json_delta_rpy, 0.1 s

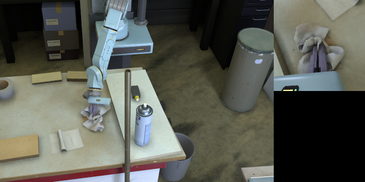R 727 -212 882, 68 -20 -71, -29 -96 -1, 2. Base. Camera 1818 -282 2034, -72 18 -67, 20 98 6

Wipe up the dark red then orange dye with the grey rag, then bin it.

{"arm": {"position": {"x": 11.6, "y": 2.0, "z": -0.2}, "grip": 0.00}}
